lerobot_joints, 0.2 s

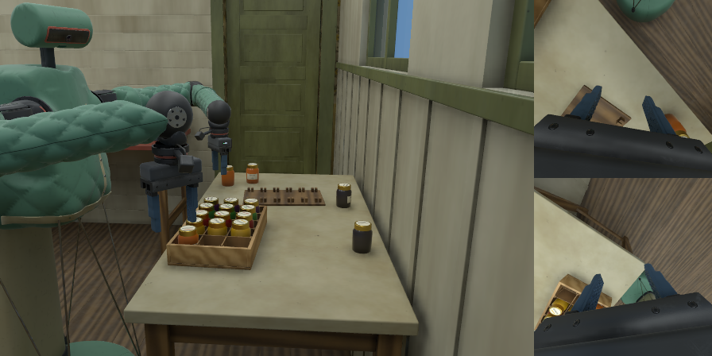R joints 96 81 -86 121 -84 97 -100, 597 -482 210, 0 1 -100, -64 -77 -1, 70. L joints 97 73 -99 140 -90 86 -76, 498 299 120, -1 -1 -100, -59 81 0, 70. Torso joints 608. Base. Camera 893 -1303 526, -13 96 -26, 99 14 0
{"right_j1.pos": 95.7, "right_j2.pos": 81.4, "right_j3.pos": -86.1, "right_j4.pos": 121.0, "right_j5.pos": -84.3, "right_j6.pos": 97.2, "right_j7.pos": -100.5, "right_grip.pos": 64, "left_j1.pos": 97.2, "left_j2.pos": 72.6, "left_j3.pos": -98.9, "left_j4.pos": 140.2, "left_j5.pos": -90.0, "left_j6.pos": 86.5, "left_j7.pos": -76.5, "left_grip.pos": 63, "t1.pos": 608.4, "forward.pos": 0.0, "left.pos": 0.0, "turn_left.pos": 0.0}

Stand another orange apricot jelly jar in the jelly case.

{"right_j1.pos": 95.7, "right_j2.pos": 81.3, "right_j3.pos": -86.1, "right_j4.pos": 120.9, "right_j5.pos": -84.3, "right_j6.pos": 97.3, "right_j7.pos": -100.5, "right_grip.pos": 64, "left_j1.pos": 96.5, "left_j2.pos": 79.5, "left_j3.pos": -98.0, "left_j4.pos": 139.3, "left_j5.pos": -90.2, "left_j6.pos": 87.8, "left_j7.pos": -84.1, "left_grip.pos": 63, "t1.pos": 607.9, "forward.pos": 0.0, "left.pos": 0.0, "turn_left.pos": 0.0}
